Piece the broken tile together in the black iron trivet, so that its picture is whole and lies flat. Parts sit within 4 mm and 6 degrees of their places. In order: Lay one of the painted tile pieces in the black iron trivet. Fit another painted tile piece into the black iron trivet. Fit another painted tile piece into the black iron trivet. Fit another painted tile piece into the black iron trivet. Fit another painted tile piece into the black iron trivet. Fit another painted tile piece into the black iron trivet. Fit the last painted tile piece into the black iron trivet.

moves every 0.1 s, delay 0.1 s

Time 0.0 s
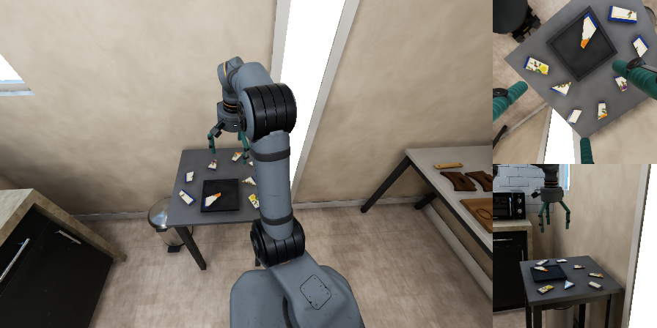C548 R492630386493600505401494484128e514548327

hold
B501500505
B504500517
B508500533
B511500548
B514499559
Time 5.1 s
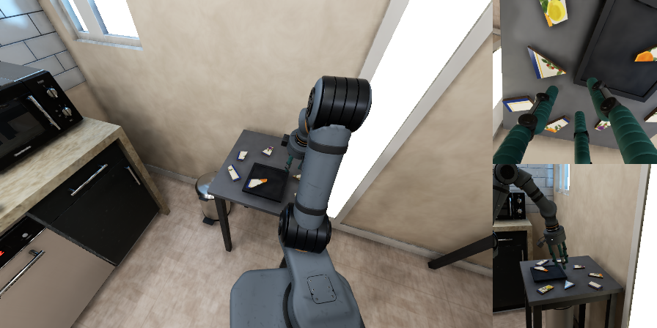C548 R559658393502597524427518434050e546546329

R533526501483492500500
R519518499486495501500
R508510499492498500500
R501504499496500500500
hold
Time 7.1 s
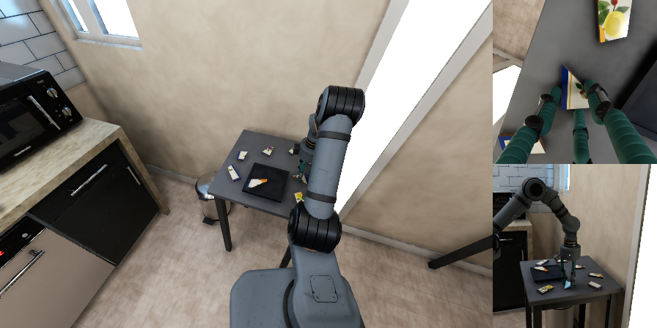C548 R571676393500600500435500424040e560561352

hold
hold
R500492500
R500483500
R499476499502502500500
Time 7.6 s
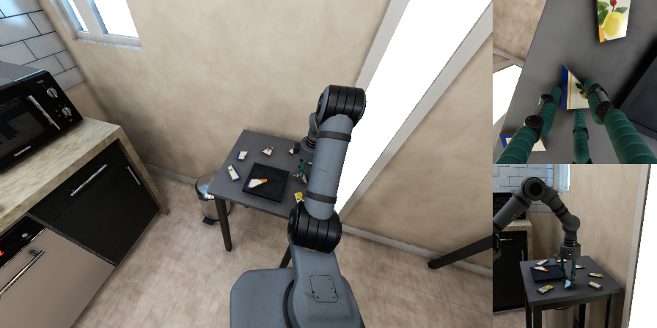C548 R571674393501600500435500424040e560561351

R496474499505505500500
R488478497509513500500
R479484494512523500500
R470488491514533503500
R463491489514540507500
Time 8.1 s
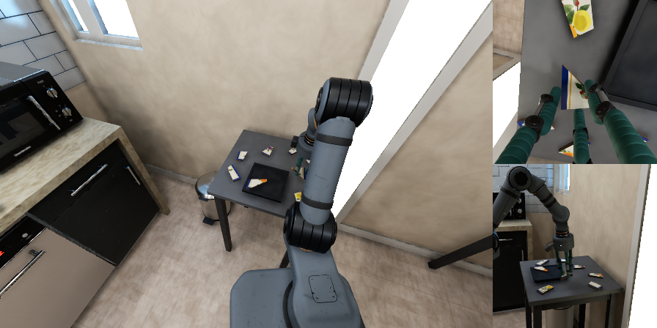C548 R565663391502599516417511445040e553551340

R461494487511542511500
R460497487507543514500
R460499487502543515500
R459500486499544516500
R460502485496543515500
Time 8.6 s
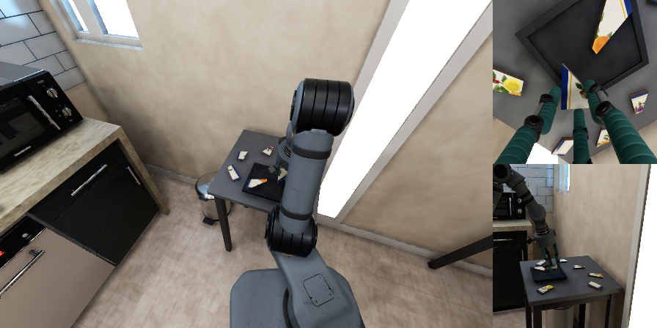C548 R543661384500596529403493522040e537546326

R460504484493543514500
R463507486488541510500
R467510487485537506500
R476512490485528502500
R486512493487517500500
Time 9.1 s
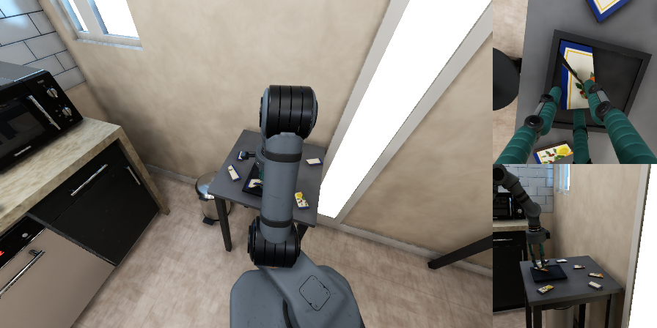C548 R524664376499599510446491584040e524548326

R494509497491508499500
R499505499495503500500
hold
R500500500500500500500
hold
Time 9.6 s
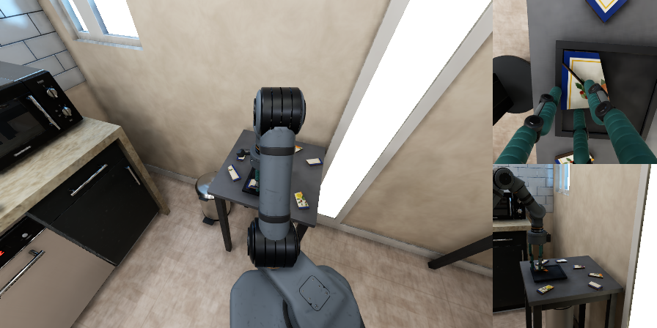C548 R521668375500600498456501590040e521553334

R500500500
hold
R501502500
R501505499
R500506499
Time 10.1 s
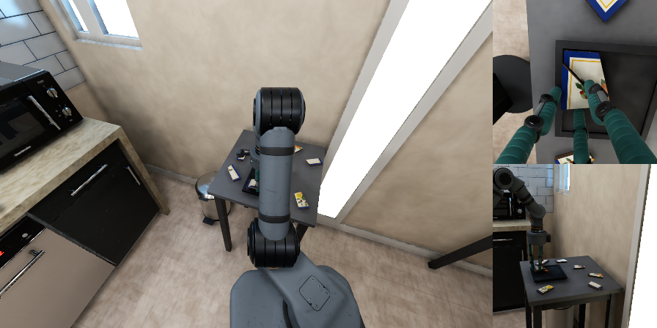C548 R521668375500600498456502590040e521553334

R500505500
R500504500
R500505500
R500504500
R500502500
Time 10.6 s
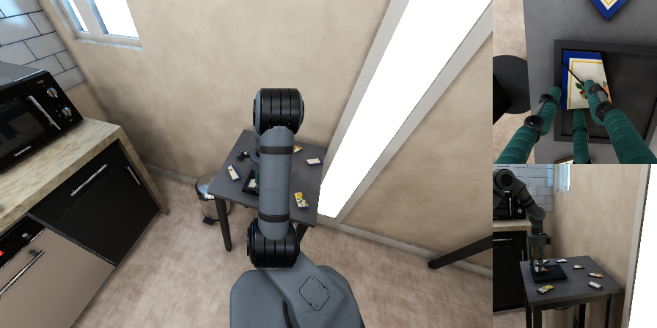C548 R522671375500600498456502590040e521554336

hold
hold
R500500500500500500510
R500500500500500500507
hold
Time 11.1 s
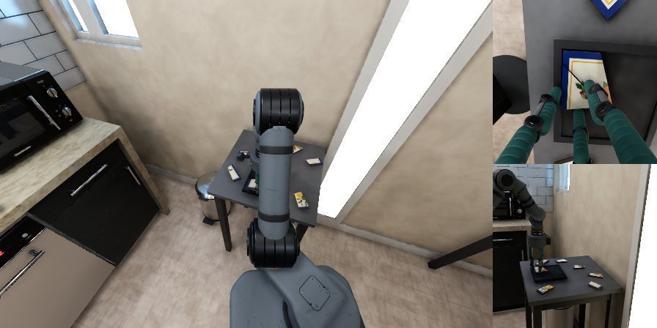C548 R522671375500600498456501590041e521554336

hold
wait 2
R500496500
R499492500501500500514
R498488503502500500500
R497487508503499501500
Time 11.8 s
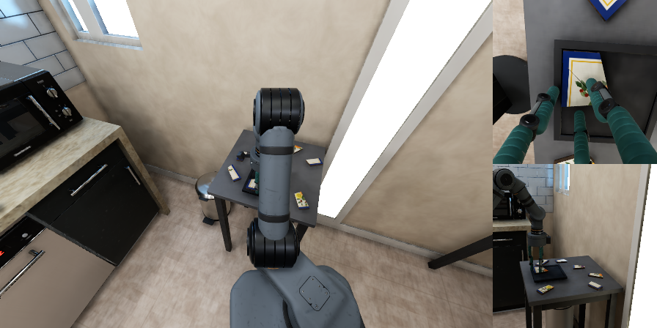C548 R521670375500600499456501590048e521553335

R492489520505497501500
R487492530507495501500
R482495539507494501500
R481497544506493501500
R480498547505493501500
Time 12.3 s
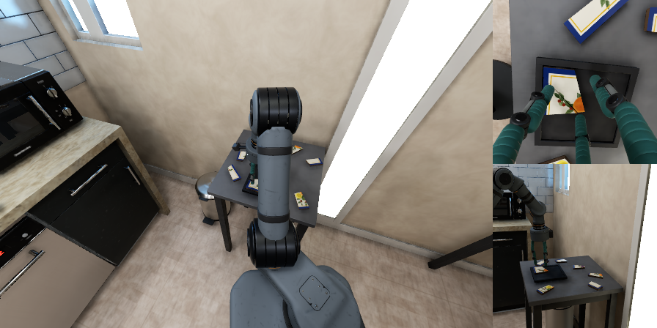C548 R516664387499600509450492586061e519554336

R480499547503493501500
R480501546501492500500
R480503545500492499500
R480506545498493499500
R482509542497494499500
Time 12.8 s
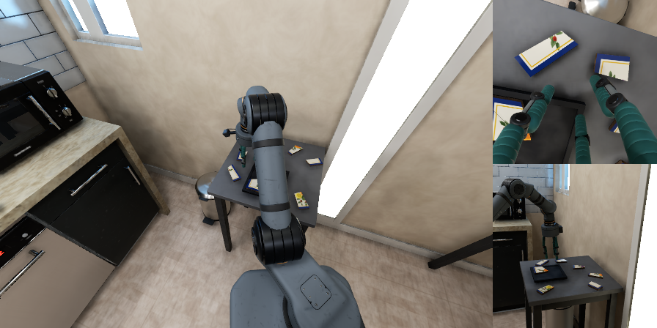C548 R505664412498599511438490578061e516566351

R487512533496495499500
R491513522496496499500
R494511512
R497508506499499500500
hold
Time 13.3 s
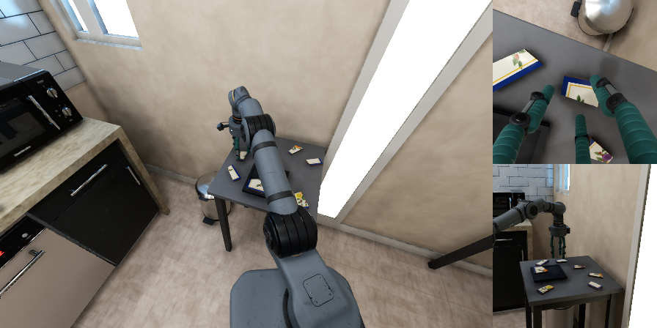C548 R499670426500600503432497573061e514591367

hold
hold
hold
R500506500
R501511501500500501500
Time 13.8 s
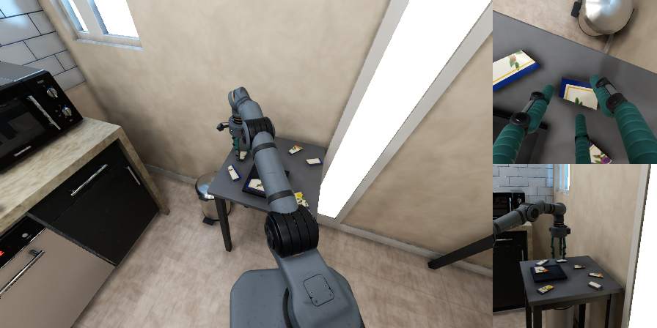C548 R499671427499600503432498573061e514593369

R501513501
R501511501
R499507500
R499503500501500500483
hold
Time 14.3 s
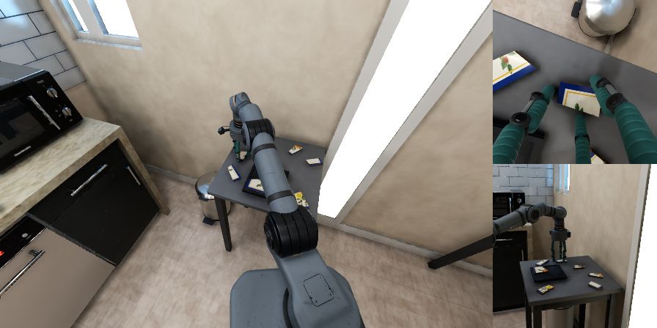C548 R499677427499600502432497573061e515595369

R500499500500500500500
hold
hold
R500492500
R501484500500500500494
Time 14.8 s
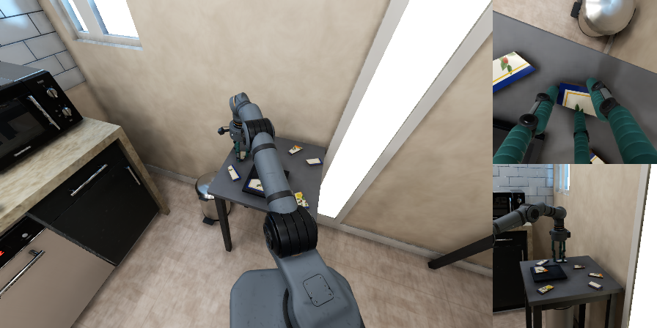C548 R499677427499600503432497573048e514594369

R502478499500499500500
R503478496500497500500
R509482487500491500500
R515489476499484499500e504459480
R521494466499477499500e507456475
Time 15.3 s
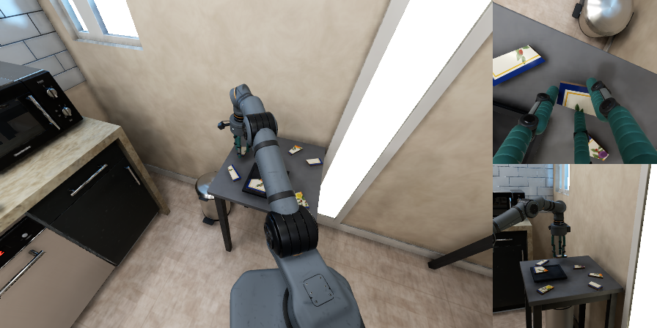C548 R501667425498600503427497568048e516585366

R525498460499473499500e511458473
R529500455499470500500e514461472
R530501452498468500500e516466473
R530501451498468499500
R531501452498468499500
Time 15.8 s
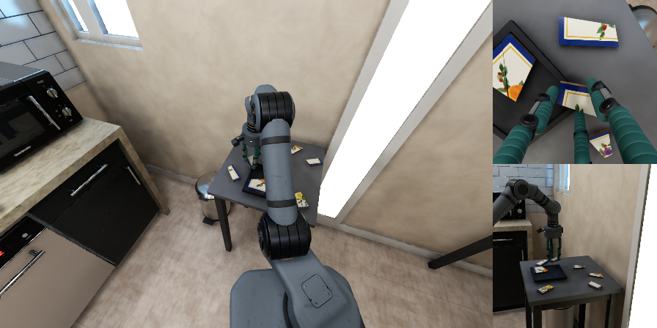C548 R514665404497600503403496524048e522563351

R531501452498467500500
R530501453498467500500
R529502455498469500500
R526504458498472499500
R520506469499479500500
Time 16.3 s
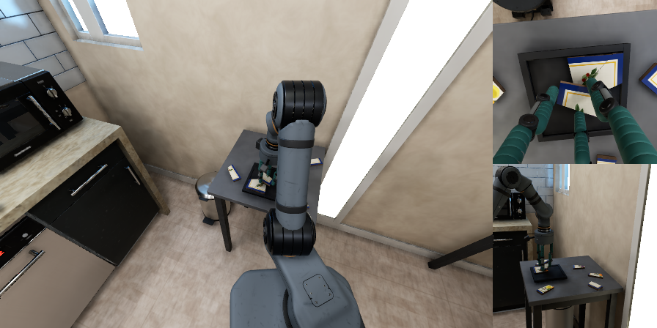C548 R530666379496600501407496464048e532550337

R512506481499487500500
R506505491498494500500
R502504497499498499500
R500503499
R500501499500500500500
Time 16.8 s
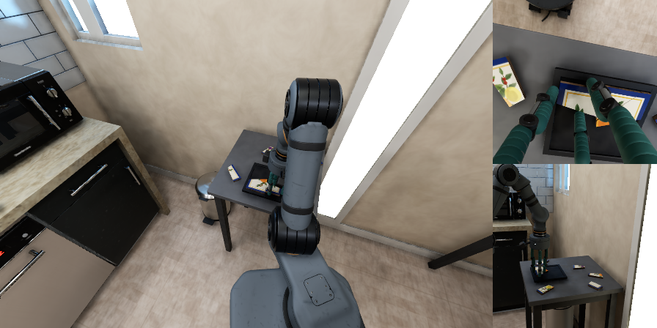C548 R536668369496600499417496444048e536548334

hold
hold
R500501501
R499503501
R500505501
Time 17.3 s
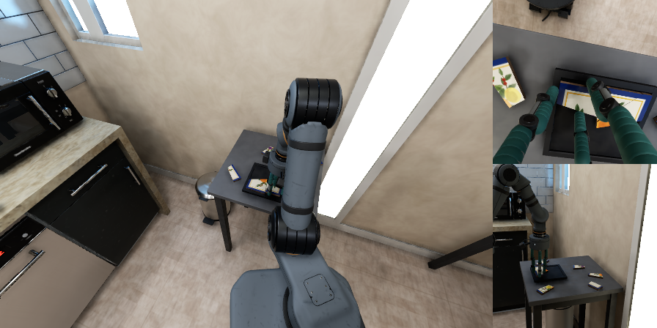C548 R536669369496600499417496444048e536549334

R500506500
R500506500
R500506500
R500505500
hold
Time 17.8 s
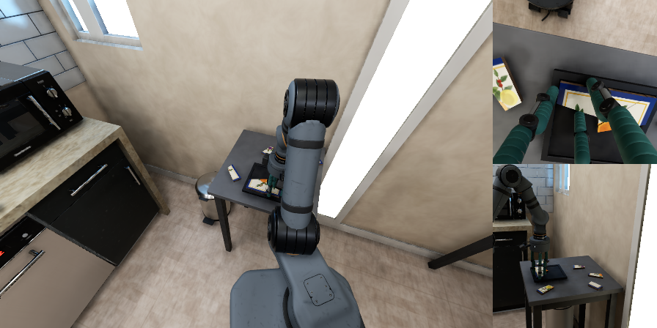C548 R536672370496600499417496444048e536550337

hold
R500500500
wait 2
R500500500500500500510
R500500500500500500507
hold
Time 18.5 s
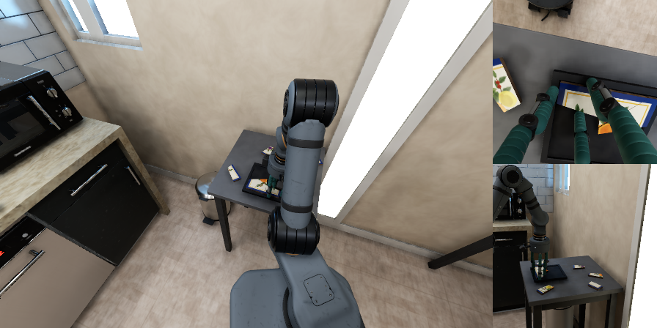C548 R536673369496600499417496444050e536550337

hold
hold
hold
R500495500
R500490500500500500497
R500486503501502500500
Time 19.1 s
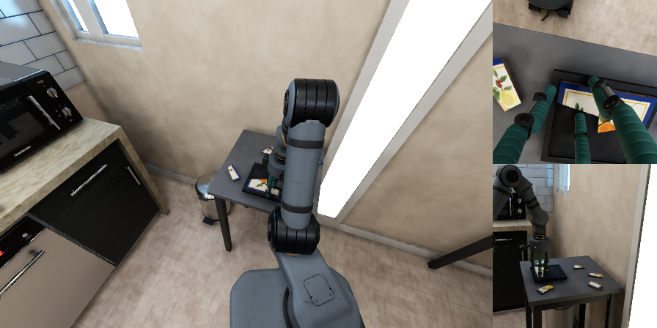C548 R536671369496600499417496444055e536550336

R500485509503506499500
R499488521505514499500
R498492532506523500500
R498496541507529501500
R498497547506534502500
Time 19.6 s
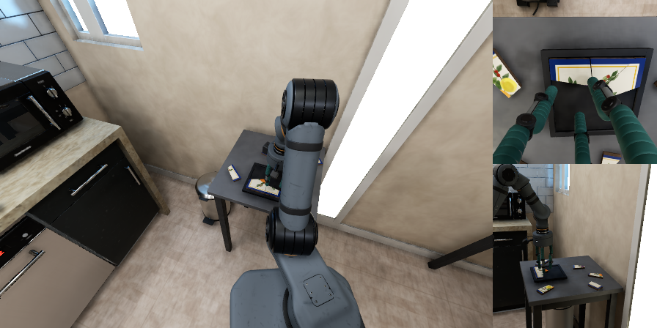C548 R536665380498600507405500468052e535549334

R498498549504535503500
R498499550503535504500
R497500549502535504500
R497500549501536505500
R497501549500535505500
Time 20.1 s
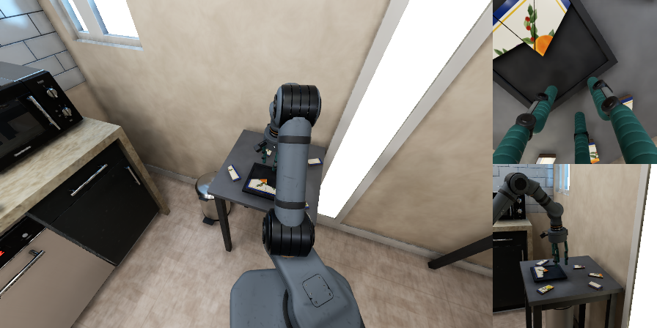C548 R534664406499599513405495532052e533557346

R498502549499535505500
R498505547498534504500
R499509545498532503500
R498512535498525502500
R499512524498517502500
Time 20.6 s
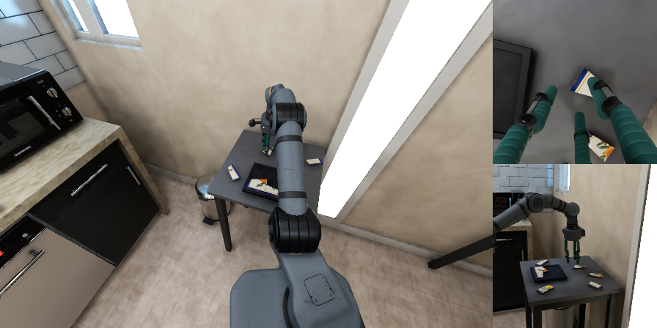C548 R533667431500600508443493582052e534579365

R499510512499509501500
R500507505
R499503502500500500500
hold
hold
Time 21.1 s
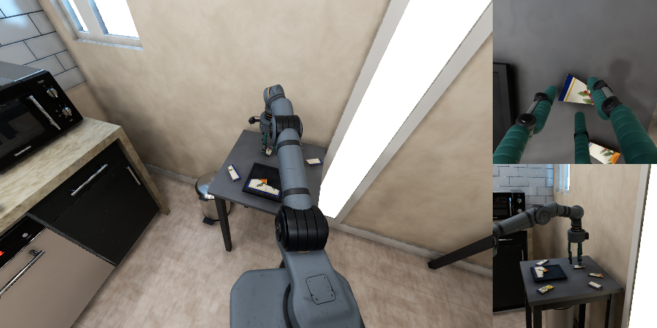C548 R533671435499600505453495588052e536593373

hold
R500505500
R501511500
R501514500
R500511501
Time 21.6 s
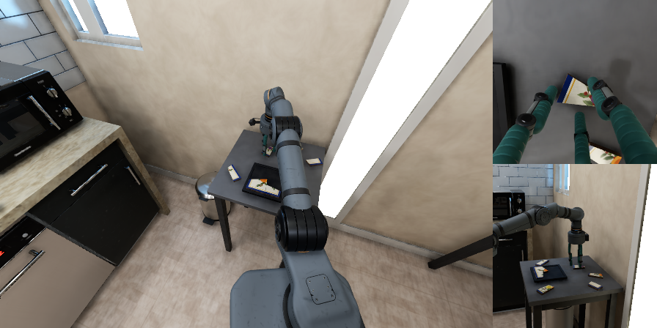C548 R533674435499600505453495588052e536594373

R500507500
R500503501501499500484
R500501500
R500500500500500501500
hold
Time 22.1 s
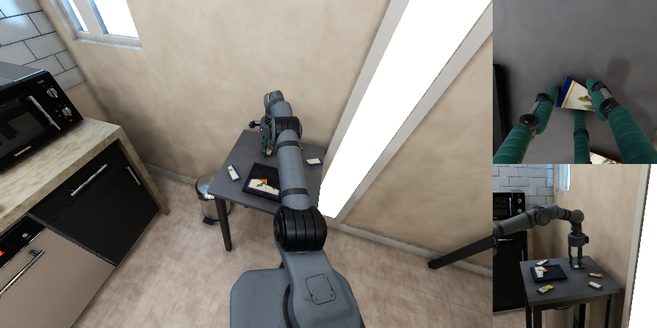C548 R533677436499600506452494588045e536595373

hold
hold
R500500500500500500493
R500500500500500500504
hold
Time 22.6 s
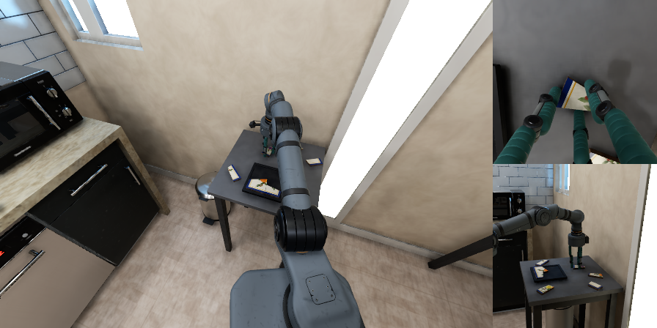C548 R533677436499600506453494588041e536595373

hold
R500492500
R500484500
R500478499500499500500
R501476496501496499500
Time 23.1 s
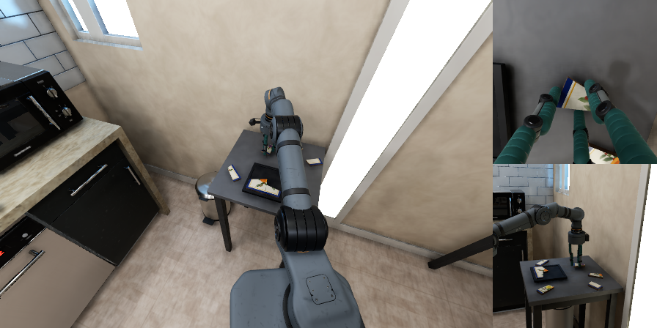C548 R533672436498600506453494588041e536594373

R502480487502488499500
R503487476503478498500e492456475
R504493466504468497500e491453466
R505496458504461495500
R506498454502458494500
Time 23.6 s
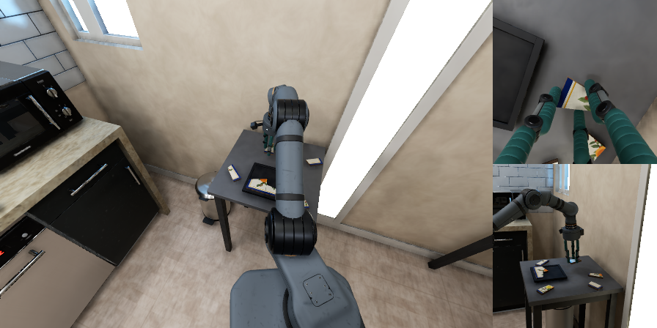C548 R535664424498599512422491562041e534574362

R507500453501458493500
R506501454500458493500
R506501454498457494500
R506502453496457494500
R507504454495457495500
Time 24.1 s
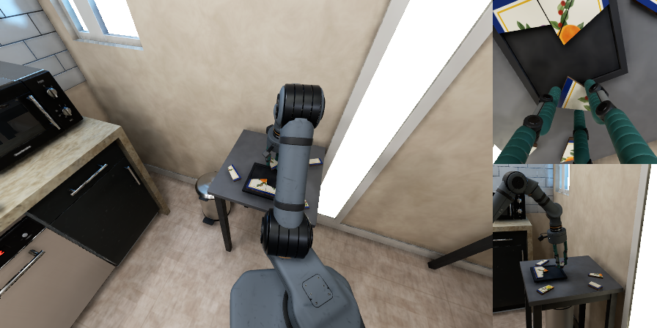C548 R538664400499599515401501487041e534556344

R506506456493460497500
R505508460491464499500
R504509471491473501500
R502508482491484503500
R500506491493493502500
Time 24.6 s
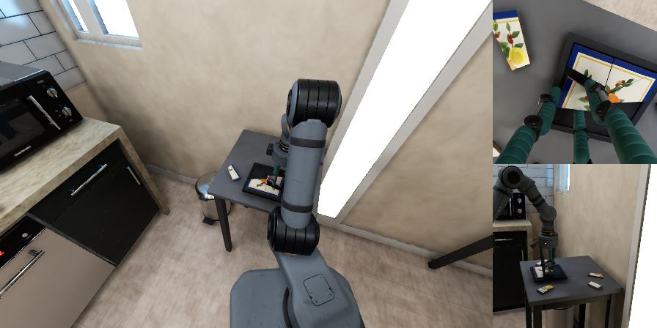C548 R540667380495600502427498431041e538551338

R500504497496498501500
hold
R500500500500500500500
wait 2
R500502500
R500503500
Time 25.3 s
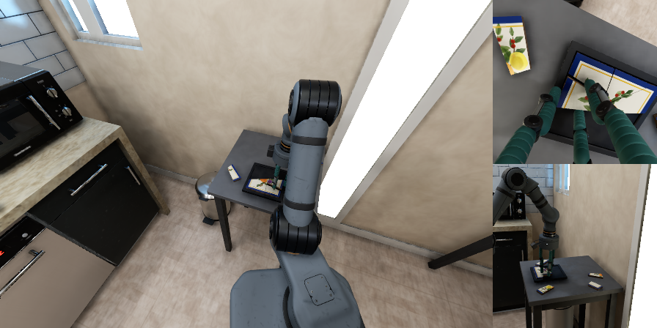C548 R540668379494600496430493429041e540552341

R500504500
R500504500
R500505500
R500505500
R500503500
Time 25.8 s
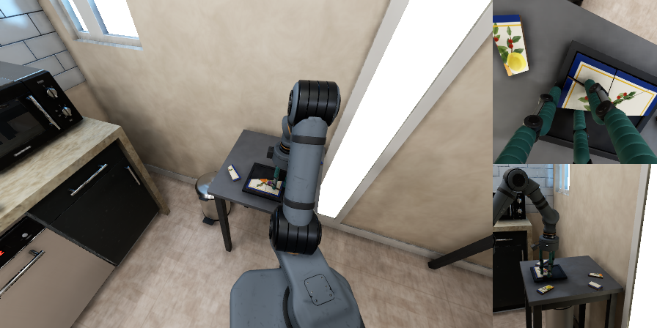C548 R540671379494600496430493429041e540553342

R500501500
R500501500
hold
hold
hold
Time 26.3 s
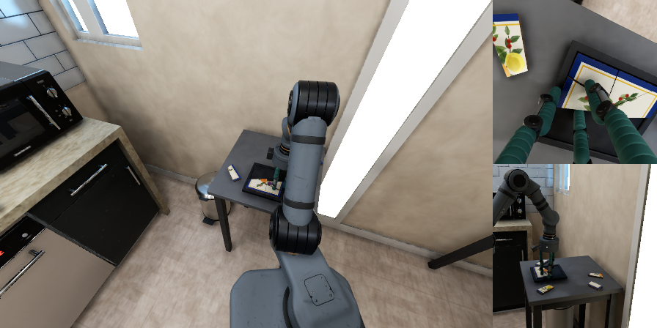C548 R540672379494600496430493429041e540554343

R500499500500500500510
R500500500500500500507
R500500500
hold
hold
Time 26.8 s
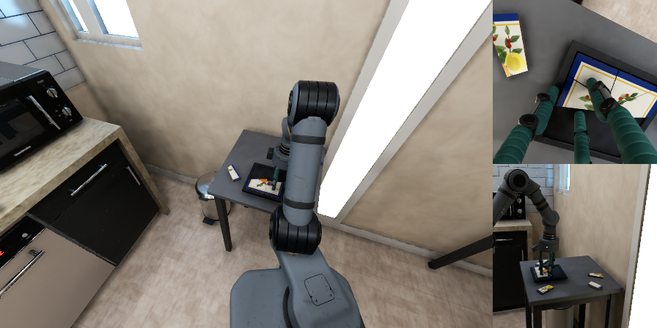C548 R540672379494600496430493429048e540554343

hold
R500496500
R500491500501500500511
R503487503504500499500
R507486506507499499500
R516488513512496497500
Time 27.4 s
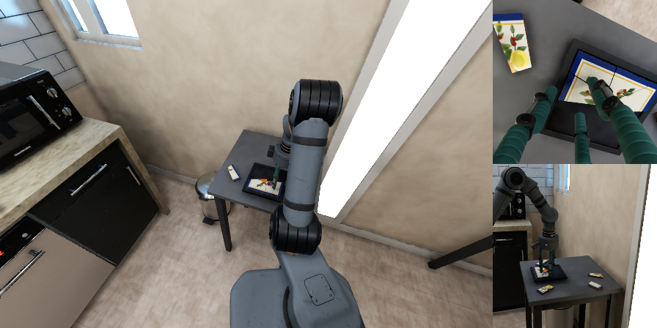C548 R541668380495600500430497429056e540552340

R526490521515495496500
R534492527516493494500
R539493530514492493500
R541495531510492494500
R540497530505492494500
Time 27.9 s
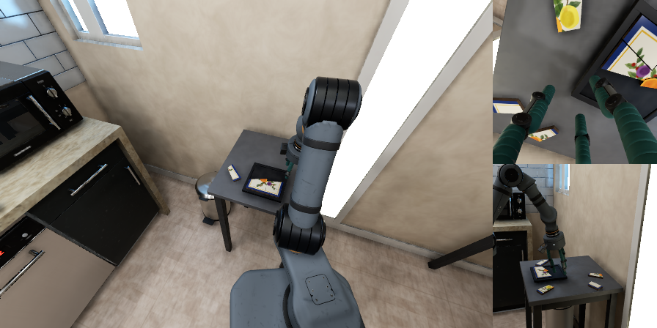C548 R558663392502597526440522423059e545549334

R541499530502491494500
R539499530500491495500
R539500529497492496500
R539503529494492497500
R538508528491492499500
